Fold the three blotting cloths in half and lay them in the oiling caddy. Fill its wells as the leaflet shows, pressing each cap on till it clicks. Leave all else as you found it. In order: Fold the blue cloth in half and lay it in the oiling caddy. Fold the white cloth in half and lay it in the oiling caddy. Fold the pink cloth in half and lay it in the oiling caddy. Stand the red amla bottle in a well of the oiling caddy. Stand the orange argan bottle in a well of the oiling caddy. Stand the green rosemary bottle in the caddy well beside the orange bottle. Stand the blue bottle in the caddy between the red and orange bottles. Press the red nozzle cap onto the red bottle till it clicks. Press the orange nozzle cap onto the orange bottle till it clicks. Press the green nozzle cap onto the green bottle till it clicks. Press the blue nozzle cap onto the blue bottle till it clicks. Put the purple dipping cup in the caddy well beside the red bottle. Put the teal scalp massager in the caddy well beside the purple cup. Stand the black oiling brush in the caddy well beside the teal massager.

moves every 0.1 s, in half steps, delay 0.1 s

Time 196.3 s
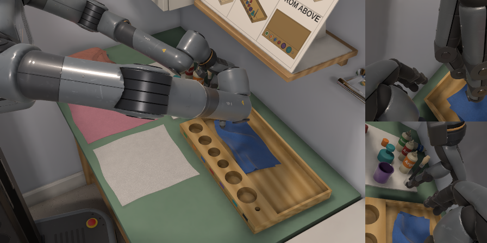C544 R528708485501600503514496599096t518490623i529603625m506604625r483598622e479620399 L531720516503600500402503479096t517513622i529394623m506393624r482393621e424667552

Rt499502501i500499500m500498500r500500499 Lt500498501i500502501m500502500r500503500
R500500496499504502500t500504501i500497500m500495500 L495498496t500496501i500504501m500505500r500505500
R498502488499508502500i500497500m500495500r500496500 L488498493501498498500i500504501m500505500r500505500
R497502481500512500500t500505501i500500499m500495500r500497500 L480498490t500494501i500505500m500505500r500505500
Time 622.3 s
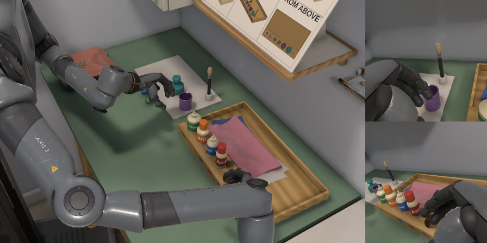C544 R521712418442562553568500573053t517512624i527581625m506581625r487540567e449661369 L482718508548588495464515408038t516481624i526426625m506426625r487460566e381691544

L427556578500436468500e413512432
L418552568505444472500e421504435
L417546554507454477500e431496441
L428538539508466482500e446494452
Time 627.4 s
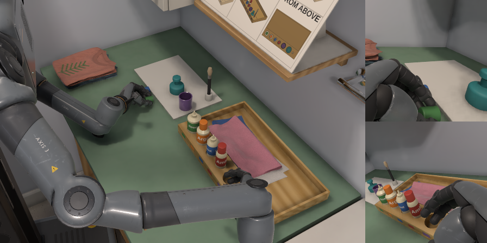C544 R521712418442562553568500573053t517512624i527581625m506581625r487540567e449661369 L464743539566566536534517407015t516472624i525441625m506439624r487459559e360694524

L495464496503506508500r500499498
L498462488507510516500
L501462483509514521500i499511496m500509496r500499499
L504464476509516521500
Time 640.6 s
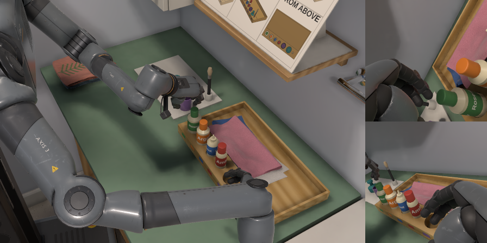C544 R521712418442562553568500573053t517512624i527581625m506581625r487540567e449661369 L497712497494591540407510463039t517481623i526426625m506426625r487460566e416682532

L430500517477498486500
L430500517479498487500
L454500511488498493500
L483502504496498498500
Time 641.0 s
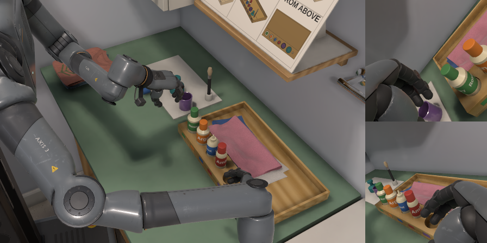C544 R521712418442562553568500573053t517512624i527581625m506581625r487540567e449661369 L482712500504597525410514460039t517481623i526426625m506426625r487460566e398688541

L501502498
hold
hold
hold
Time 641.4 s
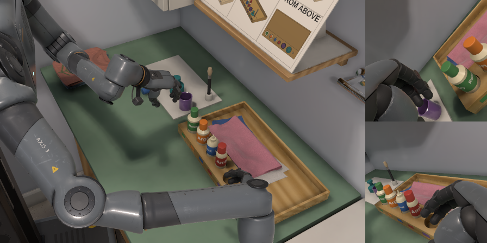C544 R521713418442562553568500573053t517512624i527581625m506581625r487540567e449661369 L482712500504597524410514459039t517481623i526426625m506426625r487460566e396689542

L499500502500498500500
L500504506497492497500
L501508513493484491500
L499514523489472485500
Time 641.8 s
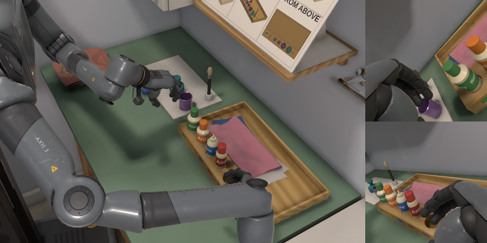C544 R521712418442562553568500573053t517512624i527581625m506581625r487540567e449661369 L482712501505597523412515455039t517481623i526426625m506426625r487460566e396689542

L497520533485460479500
L494526545481450473500
L488530556481442468500
L480536563483438463500
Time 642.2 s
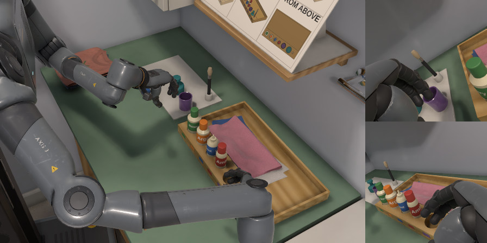C544 R521712418442562553568500573053t517512624i527581625m506581625r487540567e449661369 L482717509516598514435520427039t517481623i526426625m506426625r487460566e389691539

L471540570484436459500e435512473
L461540575487436458500e431510467
L450540574492438456500e433506468
L442538571497440455500e437502470
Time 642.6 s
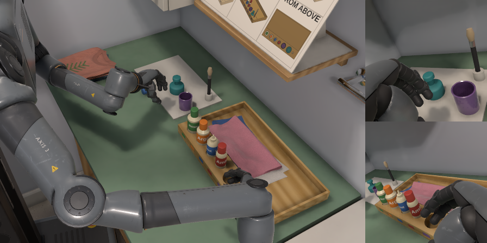C544 R521712418442562553568500573053t517512624i527581625m506581625r487540567e449661369 L475726526538591516485523404039t517481623i526426625m506426625r487460566e375694534

L438534567500446459500e441500469
L436532560503454462500e445496471
L436528549506462466500e451494473
L443522539505470472500e460494477
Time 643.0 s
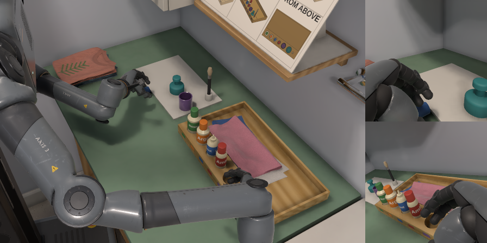C544 R521712418442562553568500573053t517512624i527581625m506581625r487540567e449661369 L464732539553578532526521406039t517481623i526426625m506426625r487460566e361694527

L453516530505476478500e469494481
L466510520504484484500e479496487
L480506511504492491500e488498493
hold
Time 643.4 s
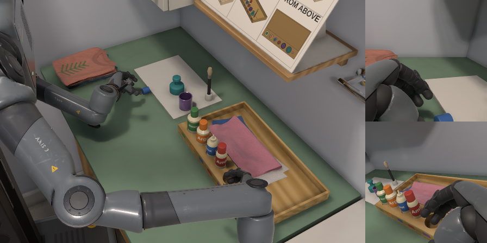C544 R521712418442562553568500573053t517512624i527581625m506581625r487540567e449661369 L453735547559566545547517413039t517481623i526426625m506426625r487460566e353692523

hold
hold
L502502501
L506504502500498500500
L507506505
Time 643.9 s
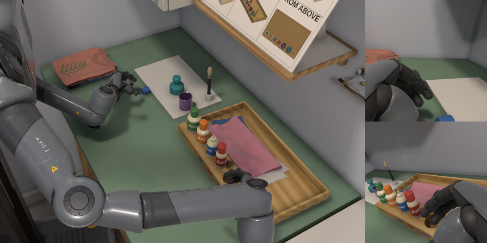C544 R521712418442562553568500573053t517512624i527581625m506581625r487540567e449661369 L453736547560566546547517414039t517481623i526426625m506426625r487460566e353692523

L508508508500498500500
L511512509500498500500
L513514510500498500500
L513514510500498500500
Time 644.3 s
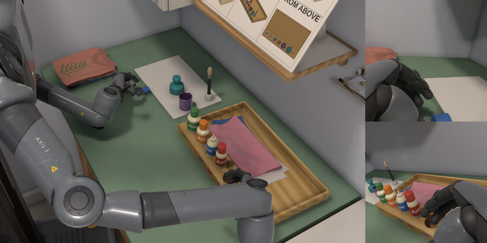C544 R521712418442562553568500573053t517512624i527581625m506581625r487540567e449661369 L455738549559566547549518415039t517481623i526426625m506426625r487460566e356693523

L513514510
L513514512499498502500
L511512511
L510510508
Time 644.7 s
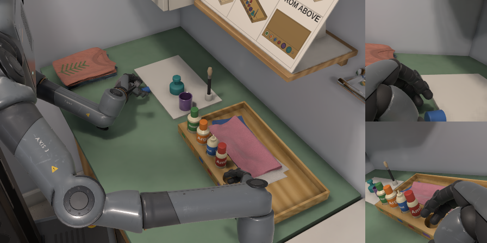C544 R521712418442562553568500573053t517512624i527581625m506581625r487540567e449661369 L458741552558566548550518415039t517481623i526426625m506426625r487460566e360694523

L508510508
L506508507
L505506504
hold
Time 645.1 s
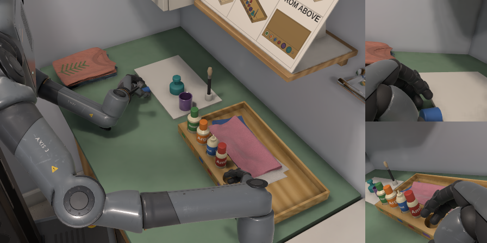C544 R521712418442562553568500573053t517512624i527581625m506581625r487540567e449661369 L460743553558566548550518415039t517481623i526426625m506426625r487460566e362694524

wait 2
Lt500496500i500505500m500505500
hold
Lt500496500i500505500m500505500
Lt500496500i500505500m500505500
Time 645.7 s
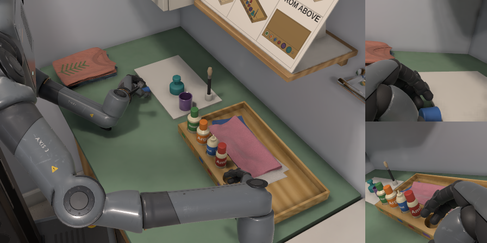C544 R521712418442562553568500573053t517512624i527581625m506581625r487540567e449661369 L460744553558566548550518415033t517478623i526429625m506429625r487460566e362694524

Li500505500m500505500
Lt500497500i500505500m500505500
Lt500497500i500505500m500505500
Lt500496500i500505500m500505500
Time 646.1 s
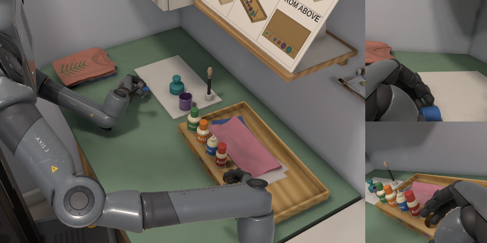C544 R521712418442562553568500573053t517512624i527581625m506581625r487540567e449661369 L460744553558566548550518415023t517475623i525435625m506435625r487460566e362694524

Li500505500m500506500
Lt499501500i499505500m500500499
Lt500495499i500502499m500503498
Lt501484496i500506498m500507497r500500498
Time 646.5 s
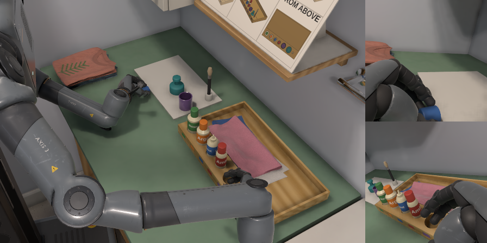C544 R521712418442562553568500573053t517512624i527581625m506581625r487540567e449661369 L460743553558566548550518415018t517474624i525439625m506438625r487460566e362694524

Lt503474492i499509496m500512495r500500497
Lt503474491i499511496m500512495
Lt502474491i499513495m500514494r500500497
Lr500500497
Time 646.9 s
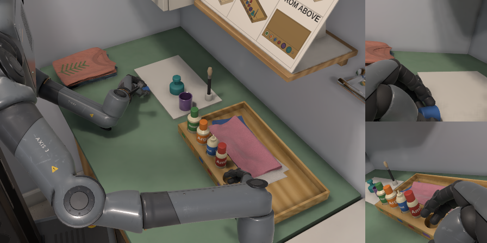C544 R521712418442562553568500573053t517512624i527581625m506581625r487540567e449661369 L460743553558566548550518415015t517471623i525440624m506439625r487460564e362694524

hold
Lt503475491r500500497
hold
L498494499
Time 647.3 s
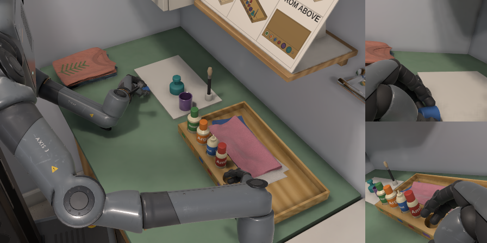C544 R521712418442562553568500573053t517512624i527581625m506581625r487540567e449661369 L460743553558566548550518415015t517471623i525440624m506439625r487460561e362694524

L496482498r500499498
L494472498500502500500
L493468495499506502500
L494468493499512508500r500499498
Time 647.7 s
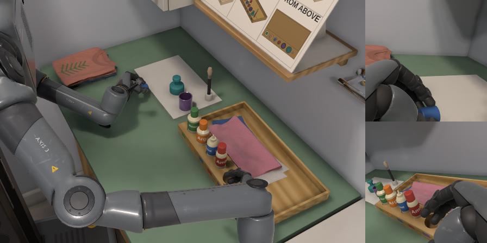C544 R521712418442562553568500573053t517512624i527581625m506581625r487540567e449661369 L459740553558566548550518415015t517471623i525440624m506439625r487459558e360694524

L494470489498520514500
L495472485499524517500
L499474482499526517500
L503476477497526518500e480492522
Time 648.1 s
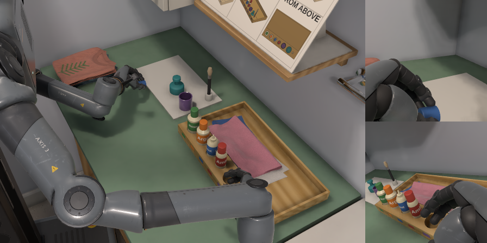C544 R521712418442562553568500573053t517512624i527581625m506581625r487540567e449661369 L458733550557572539536521409015t517471623i525440624m506439625r487458556e354693526

L504480474497526518500
L508480471499526517500
L508482469499526517500
L512484466497526518500
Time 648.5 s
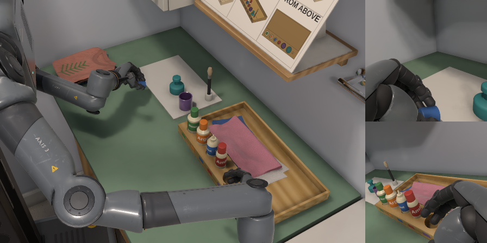C544 R521712418442562553568500573053t517512624i527581625m506581625r487540567e449661369 L459728543553581525511523403015t517471623i525440624m506439625r487458556e351691530

L514484467497526518500
L514486465497528518500
L514488465497528518500
L516488466499526519500
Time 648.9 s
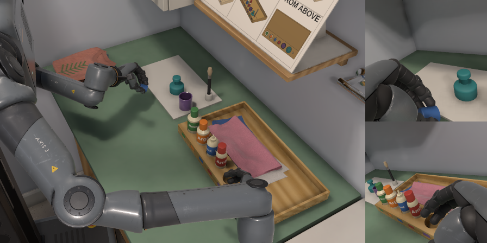C544 R521712418442562553568500573053t517512624i527581625m506581625r487540567e449661369 L462725535544589513487521403015t517471623i525440624m506439625r487458556e351691531

L518486466499526519500e523504512
L518486466497526518500
L519488471497526518500
L518488473502526516500
